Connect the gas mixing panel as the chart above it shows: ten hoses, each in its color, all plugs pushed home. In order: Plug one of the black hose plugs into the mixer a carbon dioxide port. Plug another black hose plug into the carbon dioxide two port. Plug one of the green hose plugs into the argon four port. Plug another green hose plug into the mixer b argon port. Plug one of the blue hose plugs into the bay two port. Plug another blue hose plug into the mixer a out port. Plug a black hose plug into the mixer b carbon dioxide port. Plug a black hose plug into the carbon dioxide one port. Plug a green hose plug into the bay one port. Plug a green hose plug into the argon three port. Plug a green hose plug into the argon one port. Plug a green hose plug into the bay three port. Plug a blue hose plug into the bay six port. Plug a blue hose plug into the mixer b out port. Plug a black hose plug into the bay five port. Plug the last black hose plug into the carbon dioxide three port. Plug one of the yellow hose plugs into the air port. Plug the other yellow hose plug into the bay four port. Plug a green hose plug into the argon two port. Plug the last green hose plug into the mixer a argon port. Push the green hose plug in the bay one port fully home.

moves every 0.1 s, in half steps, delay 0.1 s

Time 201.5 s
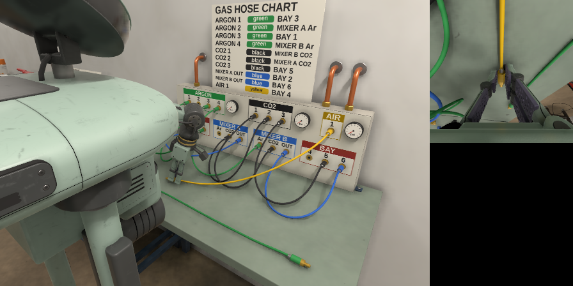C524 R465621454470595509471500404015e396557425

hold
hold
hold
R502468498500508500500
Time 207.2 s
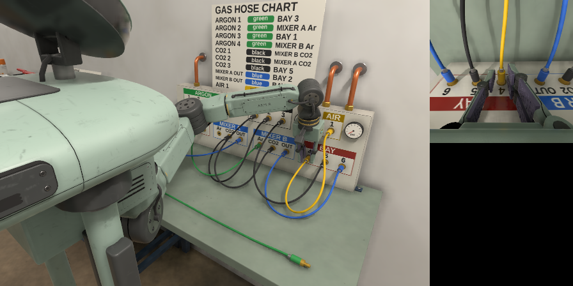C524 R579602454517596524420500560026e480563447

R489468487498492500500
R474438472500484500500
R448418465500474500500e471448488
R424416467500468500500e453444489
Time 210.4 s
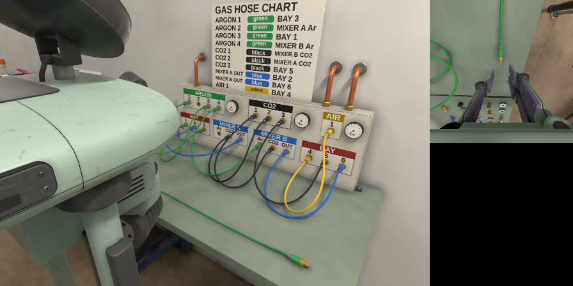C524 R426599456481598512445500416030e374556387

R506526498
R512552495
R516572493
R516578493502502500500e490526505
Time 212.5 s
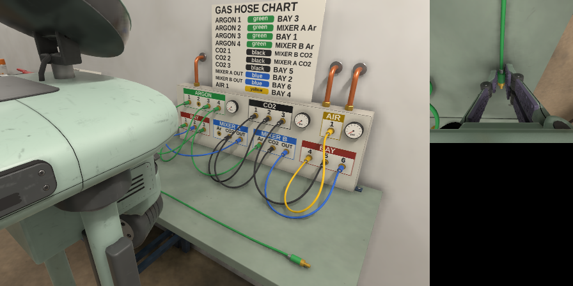C524 R430622454481597512445500417015e371565389

R505436512500514500500e508476499
R518412533500530500500e515470519
R532414554500544500500e523474543
R543420575500554500500e530480562
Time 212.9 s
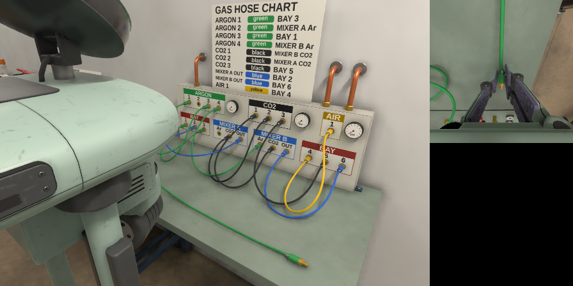C524 R431611457483597515436500423014e373562390

R548430585500560500500e537486572
R552438589500562500500
R554438593500564500500
R554440593500564500500
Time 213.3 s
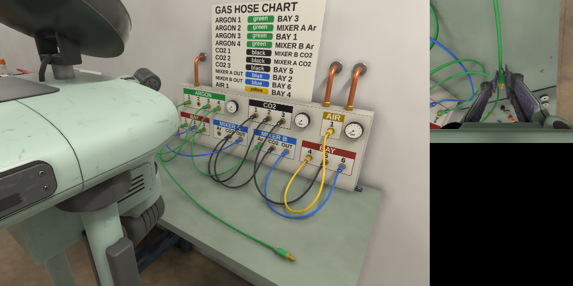C524 R441596473490598519411500455014e380558405

R554440595502564500500e557492574
R554444591502562500500e563486568
R554442591502562500500e571488569
R554448593502562500500e579492571
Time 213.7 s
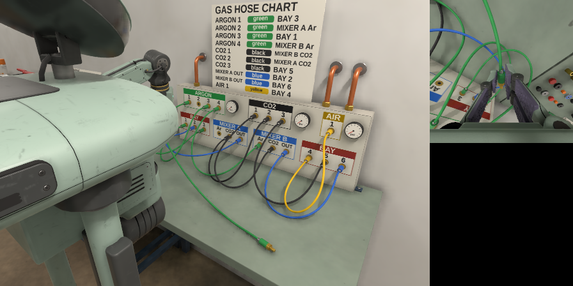C524 R452584492500598520400500498014e392557421

R556454596502562500500e589490568
R560466594502558500500e599490566
R558476590502550500500e602492555
R549492573504536500500
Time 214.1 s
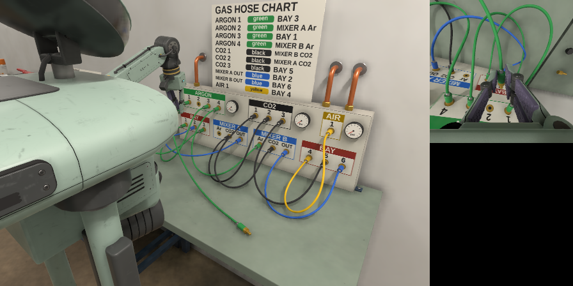C524 R463574511509598518409501541015e411555435

R535502552504524502500
R522506533504514502500
R511504517502506500500
R503504508
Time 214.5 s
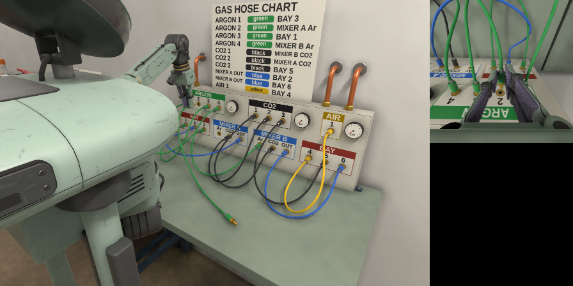C524 R472573523512598516419500559015e426555442

hold
R500500500
hold
hold
hold
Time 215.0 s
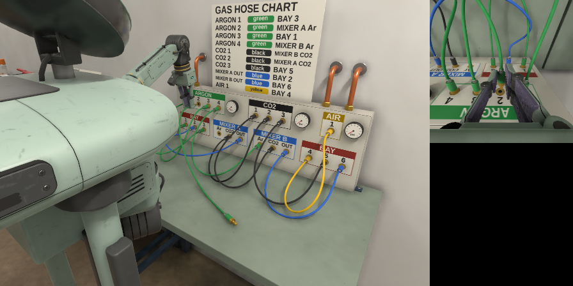C524 R472574524513598517419500559015e426555443

hold
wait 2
R504500502
R508500505500502500500
R511498507
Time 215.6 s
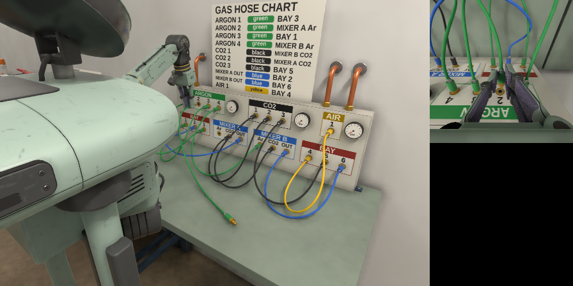C524 R472574524513598517419500559015e426555443

R509498507500502502500
R507498510
R509500509500502500500
R509502509
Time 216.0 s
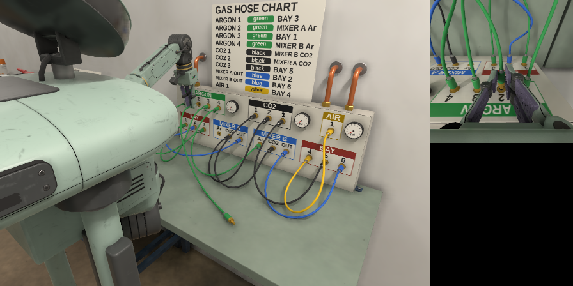C524 R474573525512598517420500560015e430555444

R507502510
R509500511502500498500
R509500511
R511500513504500498500
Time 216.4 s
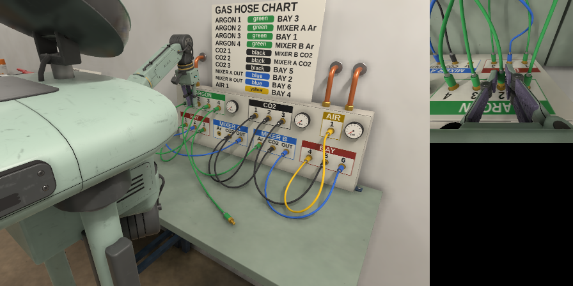C524 R475574527512598516420500560015e433555445

R511500513
R513500515
R513502517506500498500
hold
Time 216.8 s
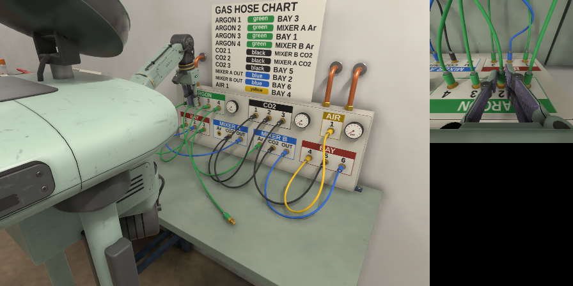C524 R476574528512598516420500560015e435555445

R511502515506500496500
hold
hold
R504500506502500500500
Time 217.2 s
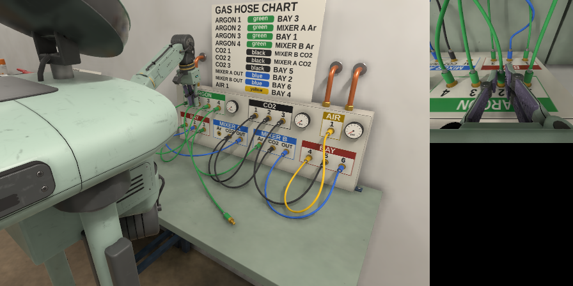C524 R476574529513598517420500560014e436555445

R502500502500500500511
hold
R500500500500500500500
hold
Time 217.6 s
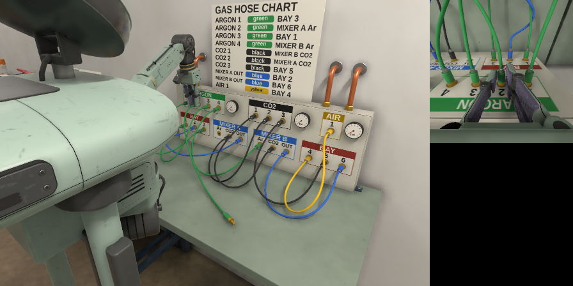C524 R477574529513598516420500560020e436555446

R498496496
R495474480500504500500
R491452454500512500500e469476480
R501460418502528498500e428484471
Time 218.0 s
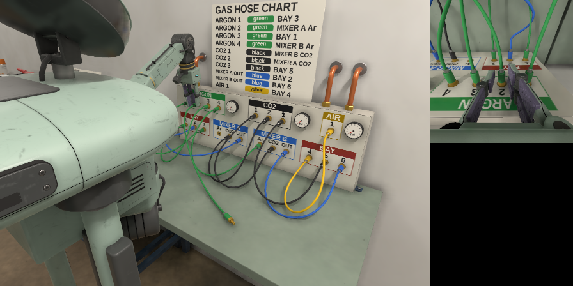C524 R476572528513598516421500561026e435554445

R517486389502542498500e404506468
R528514378500550498500e408526474
R534526375500554498504e422536479
R538534375500556496500e437544486
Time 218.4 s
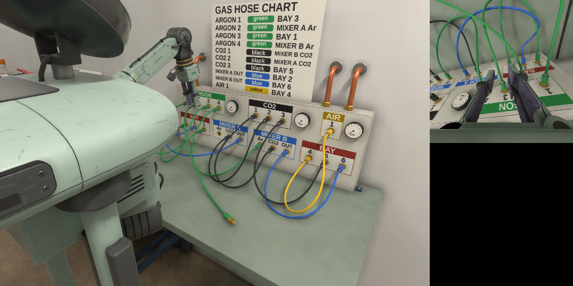C524 R479568508517597514439499579026e418554439

R538536375498556496500e445528480
R536536377496554496500e454514477
R536534375498556496500e465520484
R536534377498556496500e476532496
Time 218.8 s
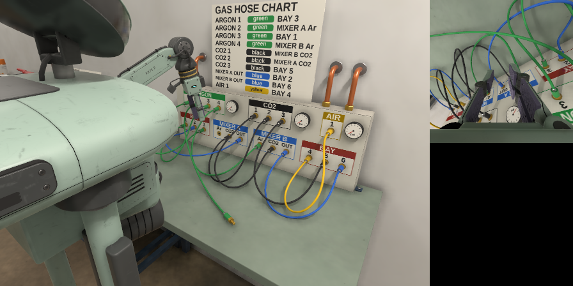C524 R486575482523597508473499596030e406560434

R538536375498556496500e477516489
R538536377496554496500e485508491
R536534377496554496500e496516502
R538536375496556496500e507532518
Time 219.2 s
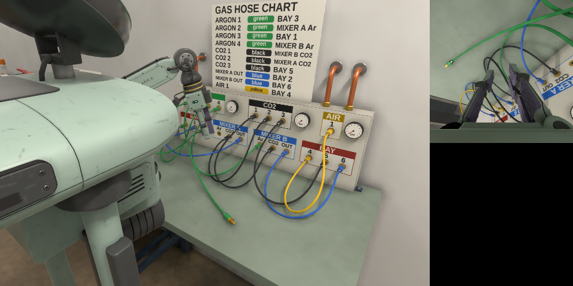C524 R492581461526597500506499600030e401563432

R538536375496556496500e518532525
R538536375496556496500e530530530
R536534377496554496500e540526533
R536534377496556496500e549522537
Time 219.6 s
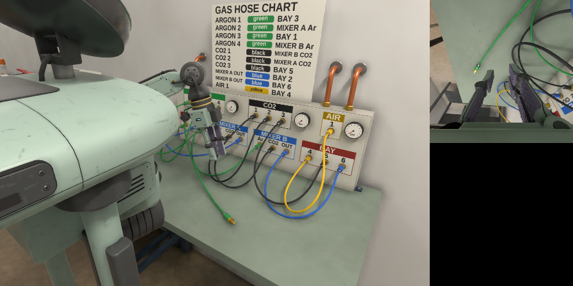C524 R500588435525596488543500590030e404568436

R534534381496554498500e555516538
R529528400498544498500
R523522422498534498500
R513512453496522498500
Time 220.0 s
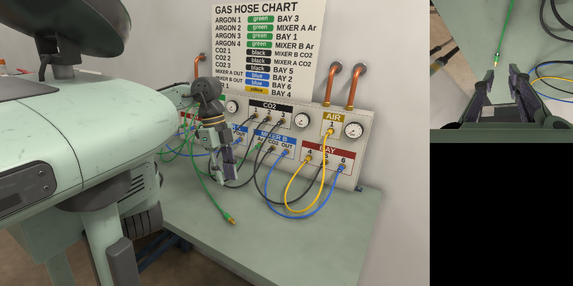C524 R507596409519596478575500566030e414571443

R508506473496512498500
R503502490
R502500496500502500500
hold
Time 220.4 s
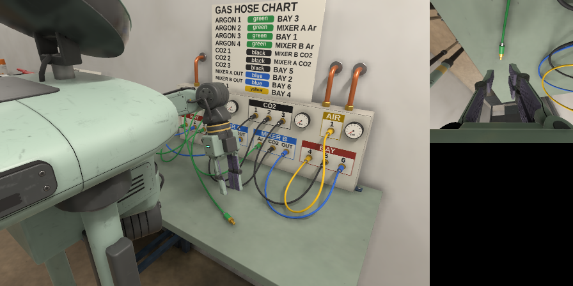C524 R509598402518595475581500558030e419572445

hold
R496526506500504500500e490518501
R495554512500506500500e484536501
R493574514500508498500e482552499
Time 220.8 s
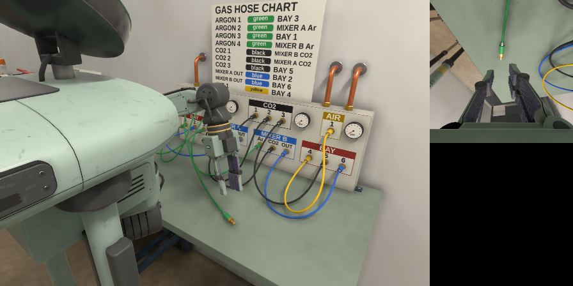C524 R509599402517595475582500557030e419573446

R493578513500508498500e482560499
R495576510500506500500e484554499
R496566506500504500500e486542497
R498546502
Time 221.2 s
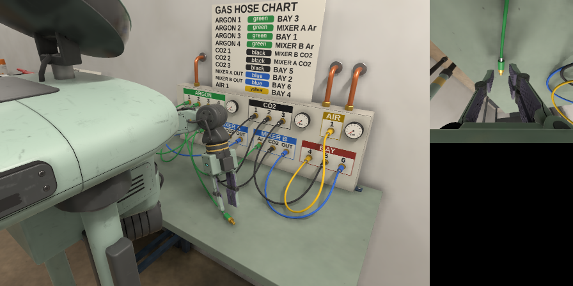C524 R508615405516595473585500553030e415585446

R498526500
R500512500
hold
hold
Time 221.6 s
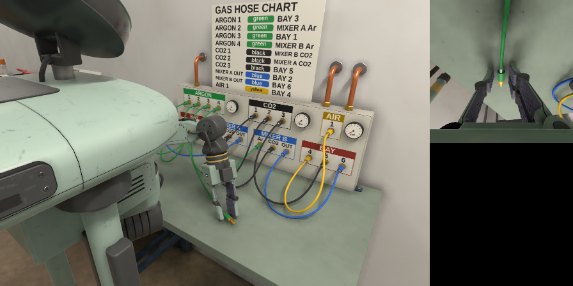C524 R508621405517595473586500552030e414589445

R500502500500500500470
hold
hold
hold
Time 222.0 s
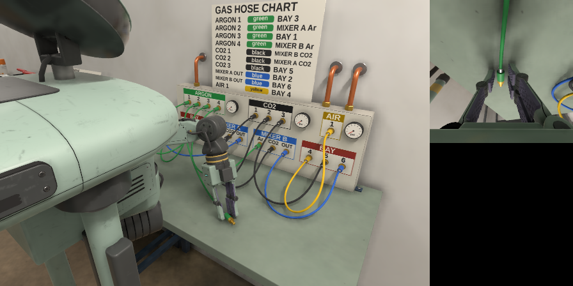C524 R508621406517595474586499552023e414589445

hold
hold
hold
hold
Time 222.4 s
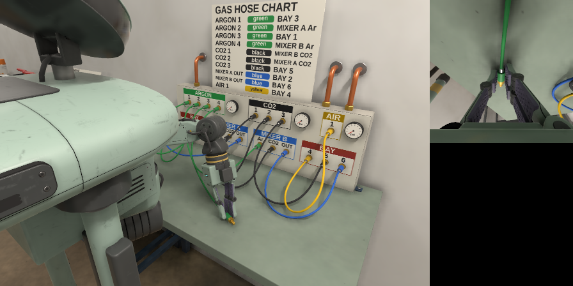C524 R508621405517595473586499552015e414589445

hold
hold
R498468502500492500500
R495432510502482500500
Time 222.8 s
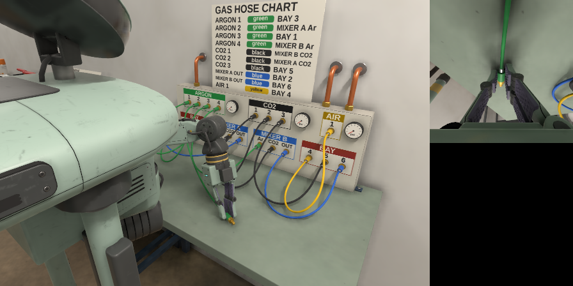C524 R508621405517595473585500552015e414589445

R484406529506466496500e464444476
R471402548507454491500e433446456
R460408565511444489500e422454443
R455414575513438489500e422458435
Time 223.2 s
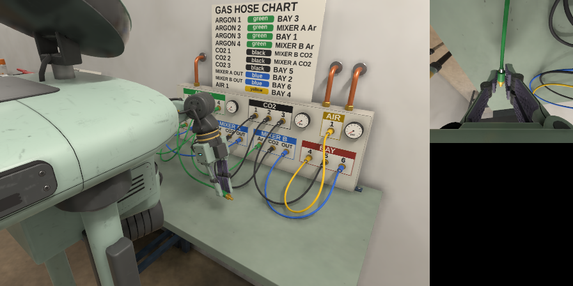C524 R504603412526595483569494572015e407579441

R455426581515436491500e429456433
R458438585518436493500e442456436
R460450595520434495500e454456441
R467466600522436497500e467456450
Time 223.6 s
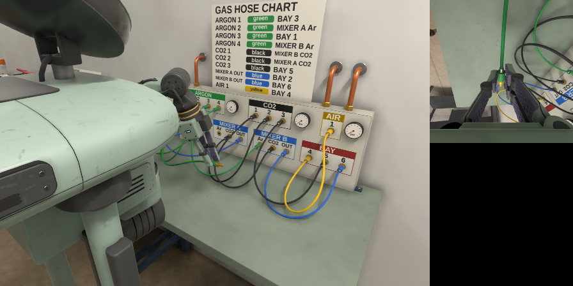C524 R494588429534594508530481593015e393571427

R475484612522438499500e484454463
R482502619522438501500e498454476
R490522623520442503500e514456493
R496534623518446503500e527460508
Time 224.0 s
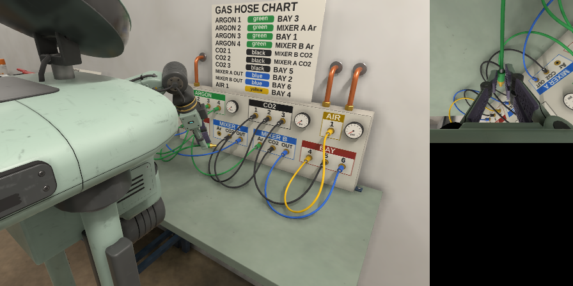C524 R490586452526590534488468594014e389562420

R500540620516448505500e543484537
R502542620516448507500e554496553
R506542618516450507500e564506562
R510540620515450509500e577514569
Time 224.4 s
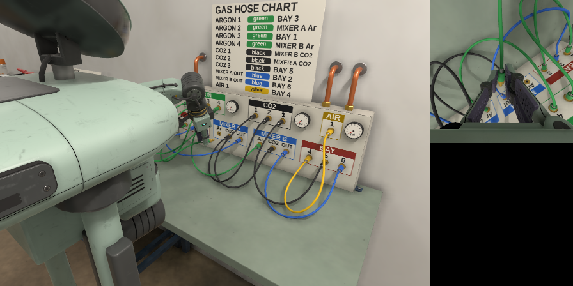C524 R489594477507587549457458580014e397558426

R518538613511452507500
R527534606509454507500
R530524584506462506500
R528514558504474504500
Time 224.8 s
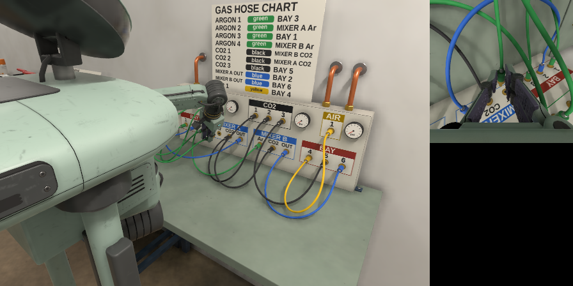C524 R493601499485584553436451559014e414559439

R520508535502486500500
R513506519502492500500
hold
hold
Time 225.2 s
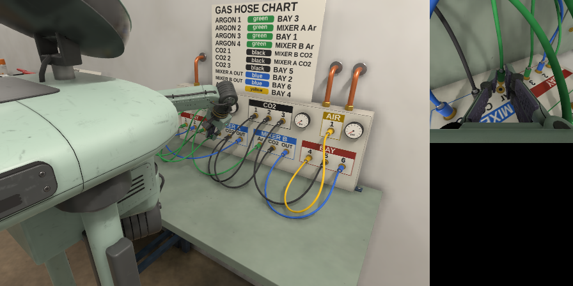C524 R496603506479583552430450551015e424560444

hold
hold
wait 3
R502500502e502492498
R504498506502498500500
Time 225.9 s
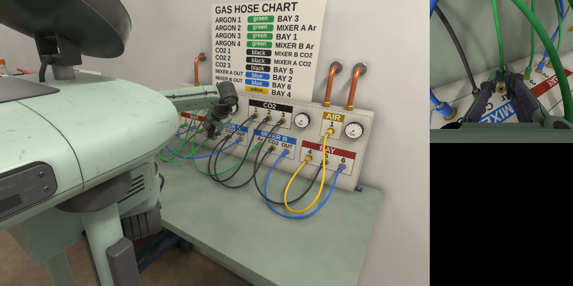C524 R497603506479583552430450551015e425560444

R507498508502496498500
R509498509
R509500509
R509500509
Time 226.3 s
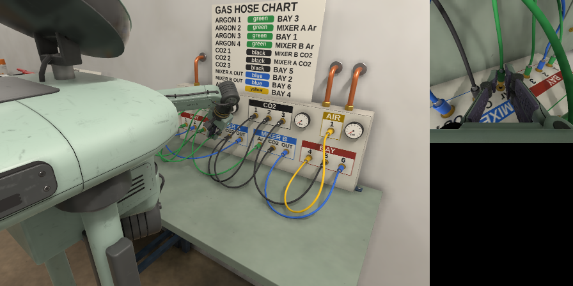C524 R498603507479582552429450549015e426559444

R507500510502500500500
R507500510
R507500510502502498500
R509500511
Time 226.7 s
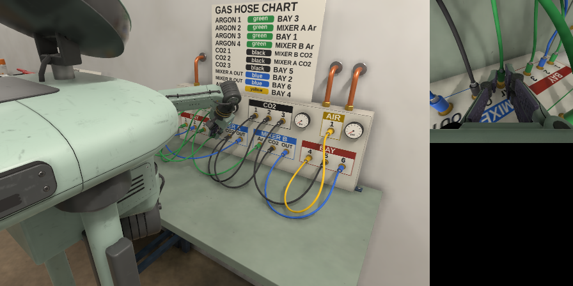C524 R499603509478582553429450549015e428560445

R509500513504502498500
R509500513
R511500517504502498500
R513500517
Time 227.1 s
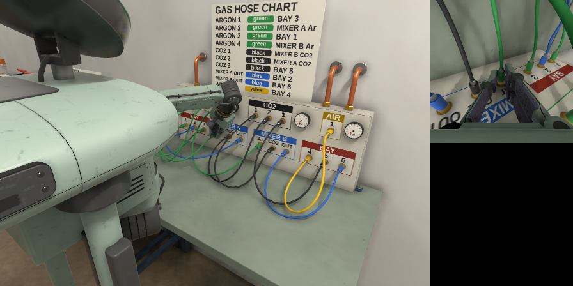C524 R500603510479582553429450549015e429560446

R511500515
hold
hold
R504500506502502498500
R500500502500500500511
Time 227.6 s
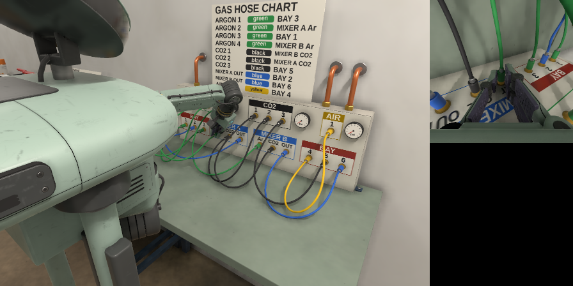C524 R501603511479582553429450549015e430561446

hold
hold
hold
R502496496
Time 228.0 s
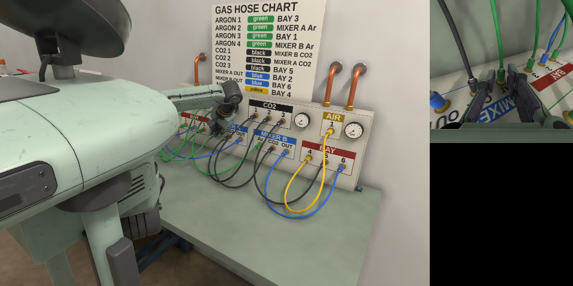C524 R501603511479582553429450549026e430561446

R505472480
R511444461e505464488
R512420445498500500500e505452482
R512406437496500496500e503450478
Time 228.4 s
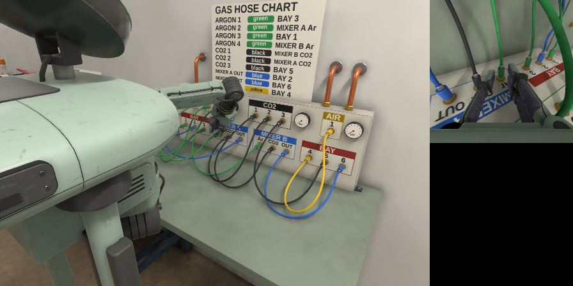C524 R502597507479582553429450549026e430557445

R498398438489498491500e490458477
R478398447483498483500e476468476
R448408471472498474500
R421420493464498464500
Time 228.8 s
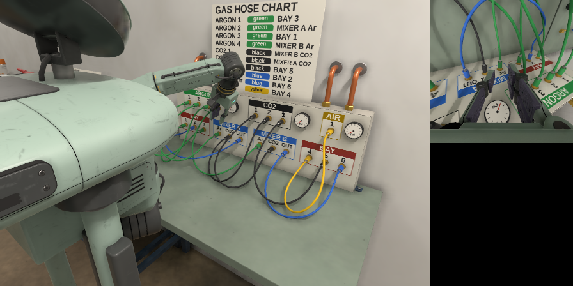C524 R502577495484586548426458552026e428549440

R403444520459498461500
R396464541461500460500e452534495
R396480557466500464500e468532500
R400492567474500470500e486526505
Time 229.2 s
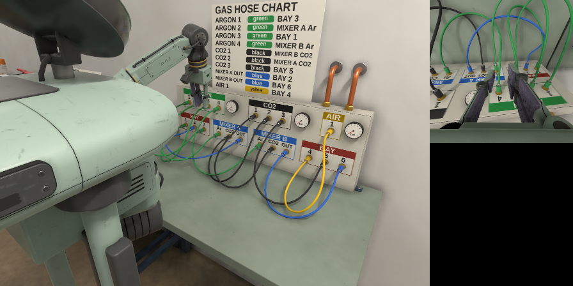C524 R484564498508597524419493558026e417553438

R405504574478500473500e503520510
R413512574483502479500e521510513
R430512561489502485500
R449510547493500488500
